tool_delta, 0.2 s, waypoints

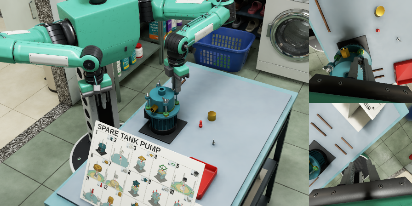R -243 863 1097, -1 100 0, -91 -1 -42, 32. L 55 907 1260, 0 100 0, 54 0 -84, 12. Base. Camera 1123, -2 61 79, 100 4 0

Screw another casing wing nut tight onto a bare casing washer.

R500500500500501500500 L500500500500500551495 B500500500
